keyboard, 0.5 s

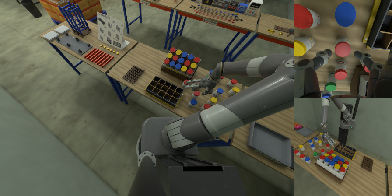R 458 744 440, -4 100 2, -89 -5 46, 63, tips 0 -44 176, 30 125 157, 0 42 178, -30 124 157. Base. Camera 858, 0 89 45, 100 0 0

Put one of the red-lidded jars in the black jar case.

> f8 w1
